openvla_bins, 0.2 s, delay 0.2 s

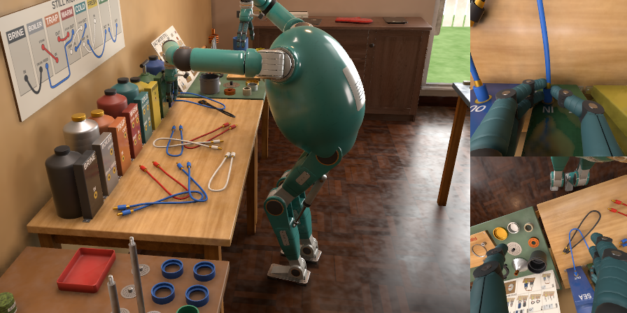R 53 -534 2196, 1 89 45, -37 43 -82, 126, tips 0 -75 146, 12 74 147, -12 74 147. L -293 -267 2191, -4 89 45, -16 44 -88, 6, tips 0 11 144, 12 -10 146, -12 -13 147. Base. Camera 821, -2 -89 -45

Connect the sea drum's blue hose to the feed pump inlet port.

128 128 128 128 128 128 255 128 128 128 128 128 128 128 128 128 129 128 128 128 128 128 23 128 150 138 128 109 135 128 109 135 128 128 128
